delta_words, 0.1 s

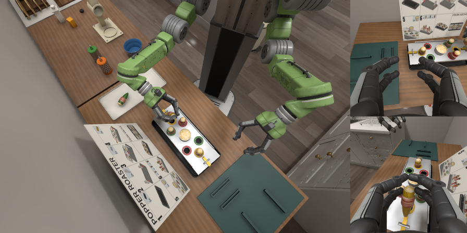R -24 652 268, 70 50 -51, -59 0 -81, 0, tips 18 -7 144, 18 7 142, -18 20 146, -18 -19 146. L 230 604 136, -60 71 -38, -53 0 85, 41, tips 18 29 146, 18 -28 146, -18 -29 146, -18 29 147. Base. Camera 1674, -3 93 37, 100 3 0

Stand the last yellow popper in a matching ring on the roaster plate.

R right 11 down 13 near 13 tipaway 0t500501499i500498499m500485495r500514495 L right 0 open 1t500500500i500500500m500500500r500500500 B500500500
